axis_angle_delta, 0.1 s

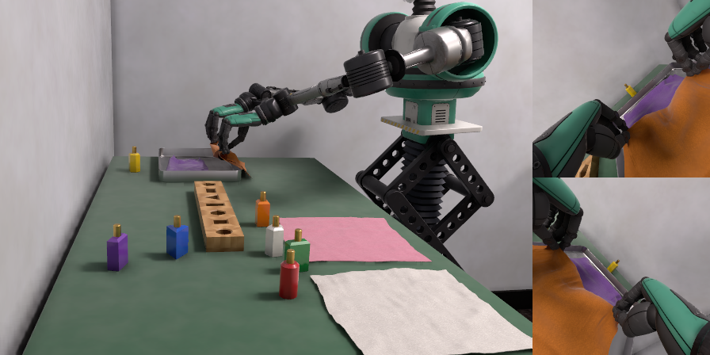R 601 -213 80, 34 7 -94, 89 30 34, 0, tips 19 45 121, 22 51 126, 7 47 125, -12 47 121, -28 49 109. L 589 -22 84, 36 0 -93, -92 13 -36, 0, tips 21 -45 121, 22 -55 125, 5 -38 120, -13 -47 122, -28 -49 109. Base. Camera 767 1431 370, -20 -95 -24, -98 19 5

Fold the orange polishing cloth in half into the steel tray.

right position: 1.6 0.0 -0.6; rotation: 0.46 -0.88 -0.11 0.6; thumb: 0.1 2.5 -1.4; index: -0.4 -2.5 -1.3; middle: -0.3 -0.9 -0.6; ring: 0.0 0.1 0.0; little: 0.0 0.0 0.0
left position: 1.5 0.0 -0.5; rotation: -0.07 -0.91 0.42 1.1; thumb: -0.1 -2.4 -1.5; index: -0.3 2.1 -1.0; middle: 0.0 0.1 0.0; ring: 0.0 0.0 0.0; little: 0.0 -0.1 0.0
